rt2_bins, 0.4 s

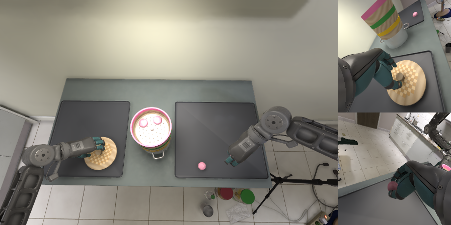R 281 -260 168, -8 -7 -99, -61 80 -1, 28, tips 15 25 124, 24 67 125, 6 68 125, -10 41 57. L 315 334 75, 0 0 -100, -49 87 0, 47, tips 15 -15 124, 21 -78 125, 3 -77 125, -12 -78 122. Base. Head 0 69. Camera 216 0 818, 36 0 -93, 0 -100 0

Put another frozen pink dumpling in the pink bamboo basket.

0 147 192 160 128 128 142 220 128 128 128 128 128 128 128 128 128 128 129 127 128 128 128 128 128 128 130 128 128 128 128 128 128 128 128 128 128 128 128 128 128 128 128 128
